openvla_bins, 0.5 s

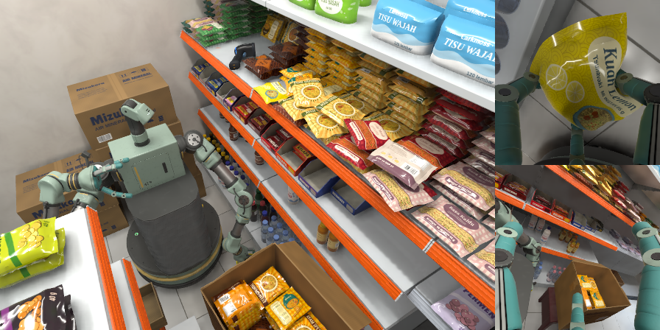R -444 33 1163, 97 -15 18, 23 62 -75, 142, tips 0 -82 147, 71 41 147, -71 41 147. L -1 543 1845, 35 55 76, 8 78 -61, 77, tips 0 53 147, 37 -23 146, -37 -22 146. Camera 1764, -7 -74 -67

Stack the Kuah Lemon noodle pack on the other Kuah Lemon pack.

128 128 128 128 128 128 255 128 128 128 128 128 128 128 128 128 130 130 120 132 134 121 131 128 128 128 128 128 128 128 128 128
